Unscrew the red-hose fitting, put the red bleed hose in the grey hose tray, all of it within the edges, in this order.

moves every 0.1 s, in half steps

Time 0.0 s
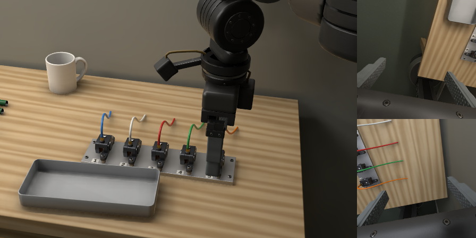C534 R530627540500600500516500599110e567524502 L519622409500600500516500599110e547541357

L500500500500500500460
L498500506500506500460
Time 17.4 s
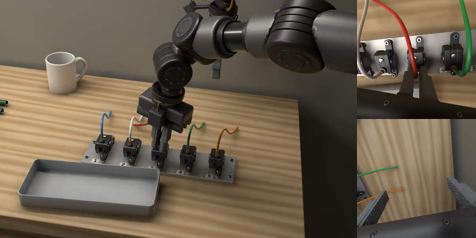C534 R531655540500600500516500599110e567551502 L495676482489599509587513452010e553586439

L498498502506440496500
L498498502512400492500
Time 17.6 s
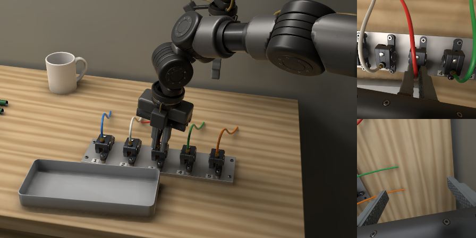C534 R530655540500600500516500599110e567551502 L495676481489599508594513467010e554588441

L500498502514384492500e514526516
L500498504516382492500e504512506
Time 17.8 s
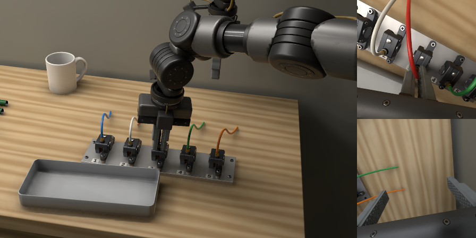C534 R530655540500600500516500599110e567551502 L495676481490599508599510508007e556591443

L500500504514382492500e500502500
L500500504514382490500e498498498
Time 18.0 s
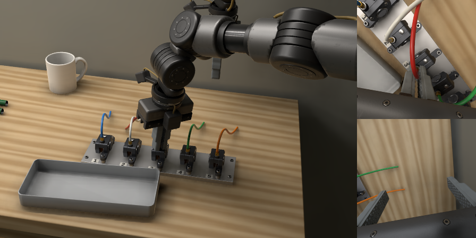C534 R531654540500600500516500599110e567551502 L495676481489599508582504556007e556591443

R500500500 L500500504514382490500e498498498
L498500504514384490500e502504504
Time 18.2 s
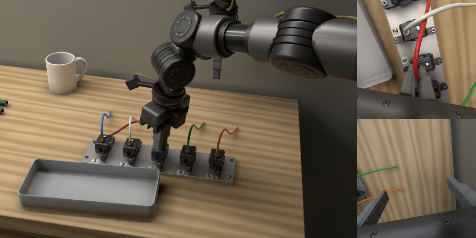C534 R531654540500600500516500599110e567551502 L495676481489599508552499585007e556591443

L498500504514384490500e506508508
L498500502512404492500
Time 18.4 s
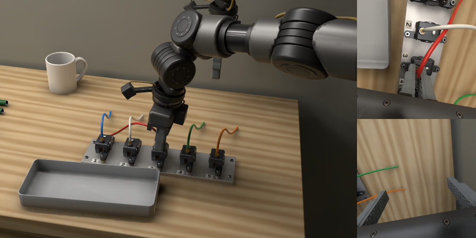C534 R531654540500600500516500599110e567551502 L496676482489599508515494599007e556592444

L498500502508440494500e504506504
L498500502502498500510
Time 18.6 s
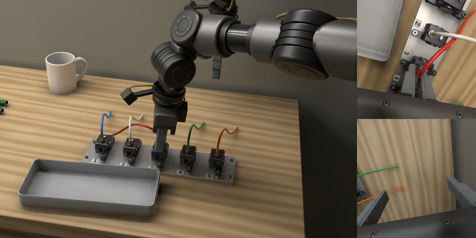C534 R531655540500600500516500599110e567551502 L496676482489599508500492600007e557593445

L498500502496560506500
L498500500490600508500
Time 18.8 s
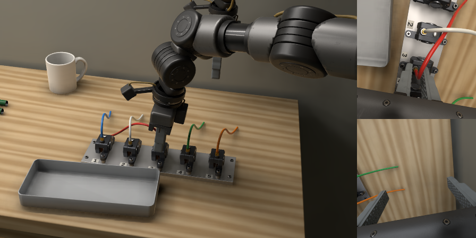C534 R530655540500600500516500599110e567551502 L495676482489599509527495596017e556591443

L498500498488614510500
L500500500488616510500
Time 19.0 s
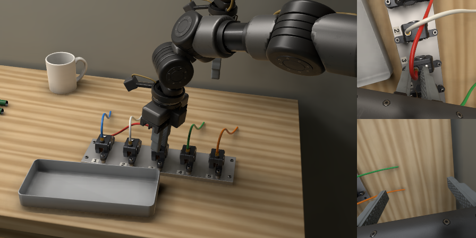C534 R530655540500600500516500599110e567551502 L495676482489599509563500577017e554588441

L500500500488614510500e494486492
L502500500488616510500e500502498
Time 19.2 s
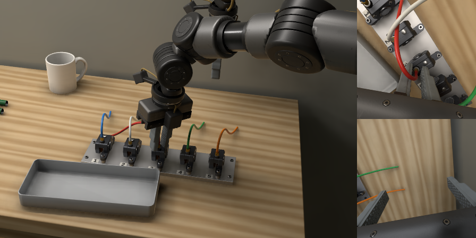C534 R530655540500600500516500599110e567551502 L495676482489599509589506546017e553586440

L500500500488614510500
L500500500486616510500e502500502
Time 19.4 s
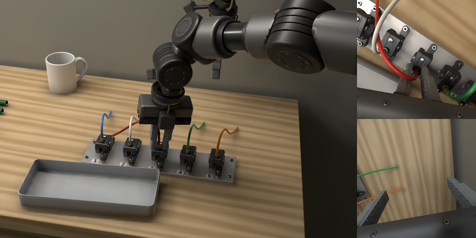C534 R530655540500600500516500599110e567551502 L495676482489599509599510506017e553586439

L500500500486616510500e504502504
L502500500490596510483e498504500
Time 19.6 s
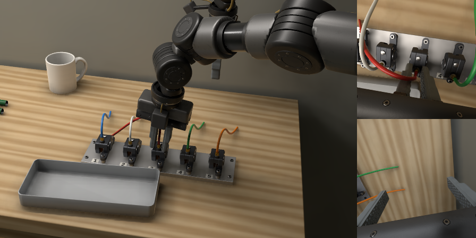C534 R530655540500600500516500599110e567552502 L495676482489599508593513466017e553586440

L500498500494560506500
L500500500500502500500
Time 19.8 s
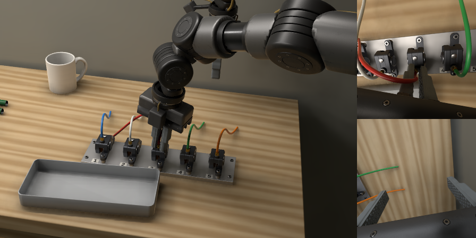C534 R531654540500600500516500599110e567551502 L495676482490599509586513451010e553586440

L498500500506440496500
L498500500512398492500
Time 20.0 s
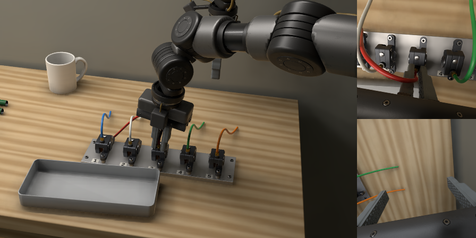C534 R530655540500600500516500599110e567551502 L495676481489599508597512477010e554588441

L498500502514384492500e510520512
L500500504514384492500e504508504
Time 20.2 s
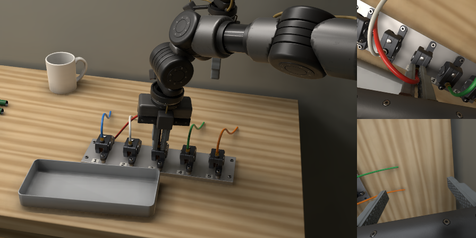C534 R530655540500600500516500599110e567551502 L495676481489599508598509519007e556591443

L500500504514384492500e500502498
L500500504514384490500e500502502
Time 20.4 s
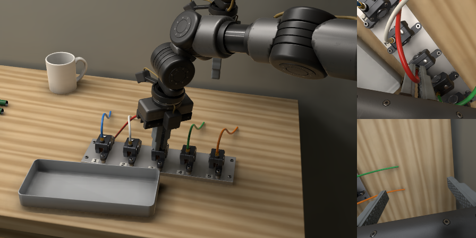C534 R531655540500600500516500599110e567551502 L495676481489599509582504557007e556591443

L500500502514382490500e498500500
L500500502514384490500e498500498
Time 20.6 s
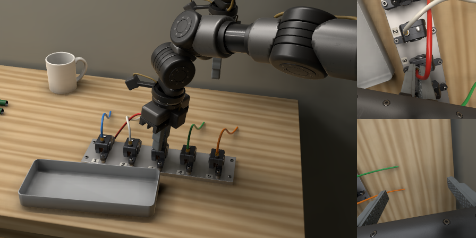C534 R531655540500600500516500599110e567551502 L495676482489599508552499585007e556591443

L500500502514384490500e504506506
L500500502512404490500e506508508
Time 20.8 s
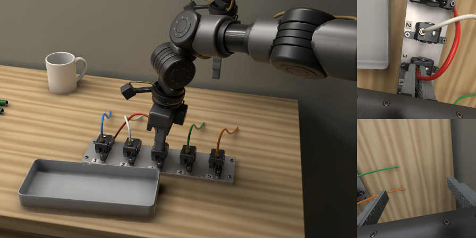C534 R530654540500600500516500599110e567551502 L495676482489599509514493599007e556592443

L500500502506442494500
L500498502504474498500
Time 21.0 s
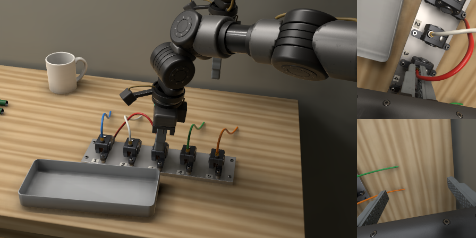C534 R530655540500600500516500599110e567551502 L495676482489599509498491600007e557592444

L500494502502490500500
L498492500
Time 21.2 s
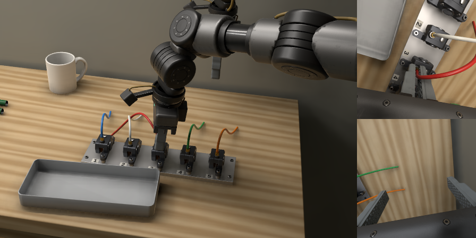C534 R530655540500600500516500599110e567551502 L495675482489599509495491599007e557592444

hold
L500496500500502500500
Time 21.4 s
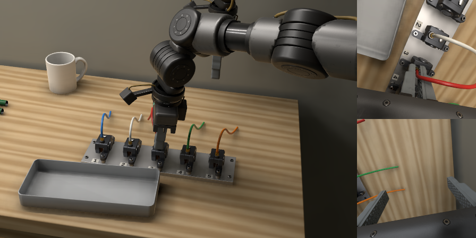C534 R530655540500600500516500599110e567551502 L495675482489599509495490599007e557592444

hold
hold
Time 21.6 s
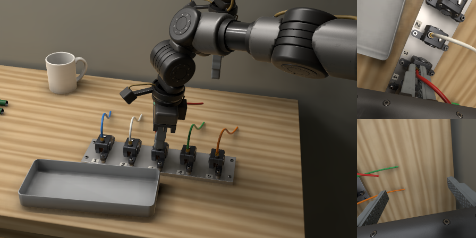C534 R530655540500600500516500599110e567551502 L495674482489599509496490599007e557592444

hold
L500500500
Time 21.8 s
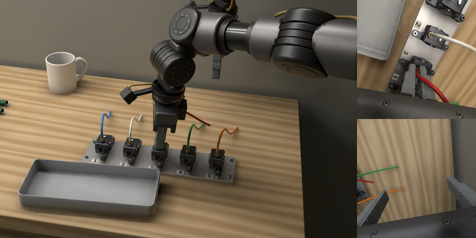C534 R530655540500600500516500599110e567551502 L495674482489599509496490599007e557592444

hold
hold
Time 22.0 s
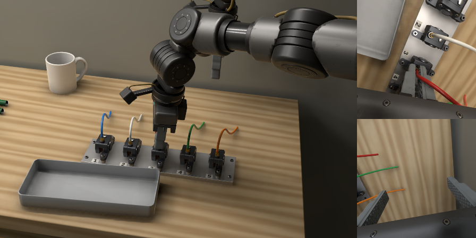C534 R530655540500600500516500599110e567551502 L495674482489599509496491599007e557592444

L500498500
L500494500
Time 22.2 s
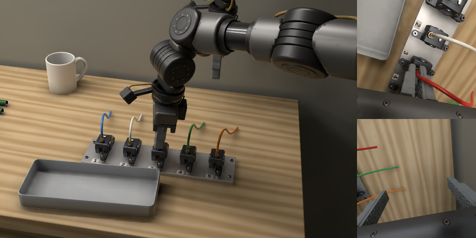C534 R530655540500600500516500599110e567551502 L495674482489599509496491599007e557592444

L500480500e492480492
L500464498
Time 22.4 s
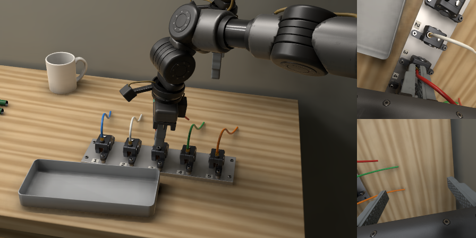C534 R530655540500600500516500599110e567551502 L495672482489599509496491599007e556590444

L502444496
L504428494498500498500
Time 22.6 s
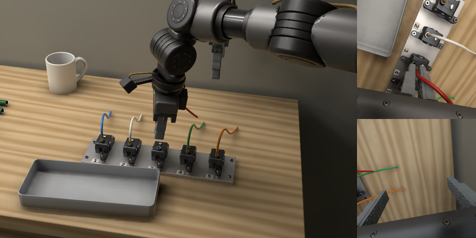C534 R530655540500600500516500599110e567551502 L495666482489599509496491599007e554586442

L502414486
L506410480496500496500
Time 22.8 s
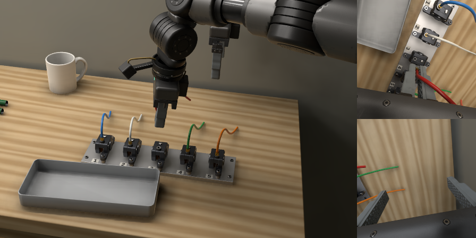C534 R530655540500600500516500599110e567551502 L495657480489599508496491600007e553580440

L506418476496500494500
L506434476496500494500e496452488
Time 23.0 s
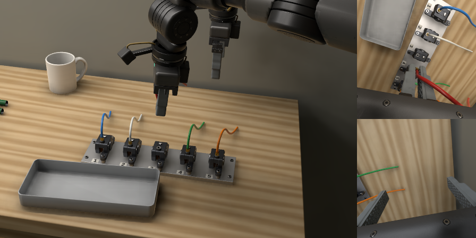C534 R530655540500600500516500599110e567551502 L496649478491599507496493600007e552573438

L504456480e494464482
L504472486498500498500e496476486
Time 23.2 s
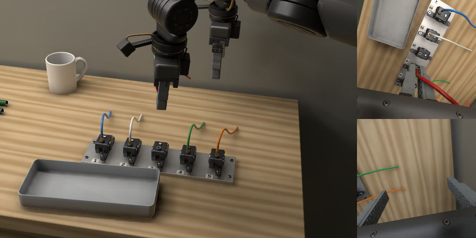C534 R531654540500600500516500599110e567551502 L496645476492600506496494600007e551569436

Le500488494
L500496498
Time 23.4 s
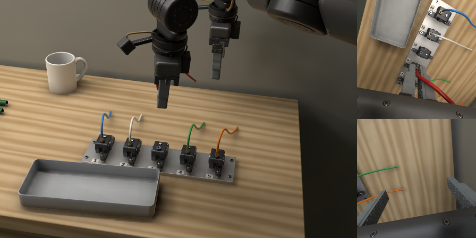C534 R530655540500600500516500599110e567552502 L496644475493600505496494600007e551568435

hold
hold
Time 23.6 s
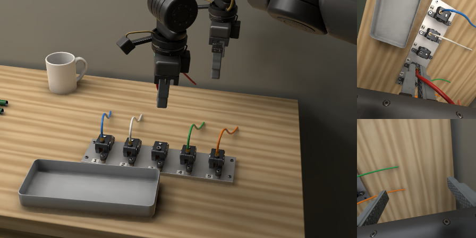C534 R530655540500600500516500599110e567551502 L496644476493600506496494600007e551568435

hold
hold
